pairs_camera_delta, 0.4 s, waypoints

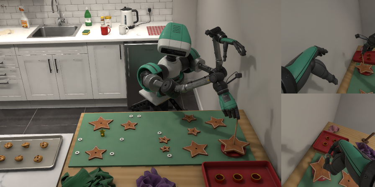R 483 118 1543, 45 79 43, -1 48 -88, 7, tips 18 32 106, 18 62 108, 6 44 68, -10 41 60, -21 40 54. L 537 -215 1797, 11 98 -18, -62 21 75, 96, tips 15 12 123, 21 -106 124, 4 -106 125, -12 -107 122, -28 -104 102. Base. Camera 1093, -3 -87 -49

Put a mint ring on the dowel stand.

R: position x=+5 y=+5 z=+5 rotation rx=+0.0 ry=+0.1 rz=+0.0 grip=-4 thumb thumb_x=+0 thumb_y=+2 thumb_z=-1 index index_x=+1 index_y=-4 index_z=-2 middle middle_x=+0 middle_y=+0 middle_z=+0 ring ring_x=+0 ring_y=+0 ring_z=+0 little little_x=+0 little_y=+0 little_z=+0 | L: position x=+0 y=+0 z=+0 thumb thumb_x=+0 thumb_y=+0 thumb_z=+0 | base forward=+0 left=+0 turn_left=+0.0
